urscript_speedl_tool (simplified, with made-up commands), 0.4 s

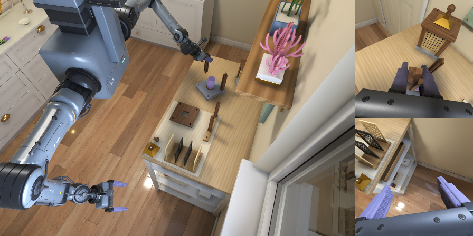R -253 983 216, 62 77 10, 15 1 -99, 94. L 196 978 1091, 72 64 26, 34 0 -94, 26. Base. Camera 2045, -1 84 54, 100 2 0

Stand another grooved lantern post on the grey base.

right: speedl(in_tool([0.000, 0.000, 0.000, 0.00, 0.00, 0.00]), a=5)
right: rq_move(0)
left: speedl(in_tool([-0.045, -0.043, 0.219, 0.24, -0.01, -0.20]), a=5)
left: rq_move(255)
set_base([0.000, 0.000, 0.000])
